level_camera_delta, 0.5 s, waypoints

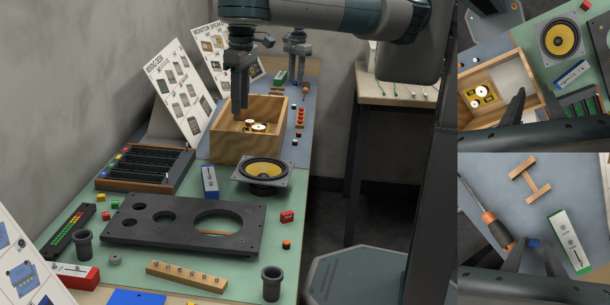R 298 648 2146, 0 100 0, -60 0 80, 40. L 36 486 1348, 0 100 0, -43 -1 -90, 40. Base. Camera 1451, 0 42 91, 100 -1 0

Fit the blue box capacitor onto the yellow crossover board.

R500475499500500500460 L500500500500500500500
